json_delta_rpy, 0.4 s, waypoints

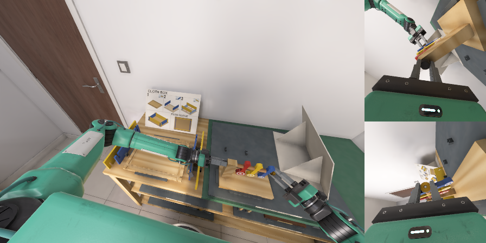R 462 -336 174, 76 64 -7, -9 0 -100, 25. L 464 -113 172, -2 -100 0, 76 -1 -65, 23. Base. Camera 135 17 719, 71 16 -68, 22 -98 0

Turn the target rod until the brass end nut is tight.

{"right": {"position": {"x": 0.3, "y": -0.2, "z": 0.3}, "rotation": {"roll": 0.2, "pitch": 0.0, "yaw": -0.2}, "grip": 0.00}, "left": {"position": {"x": -0.1, "y": -1.1, "z": 0.1}, "rotation": {"roll": -0.2, "pitch": 4.6, "yaw": -0.3}, "grip": 0.13}, "base": {"forward": -0.1, "left": 0.1, "turn_left": 0.0}}
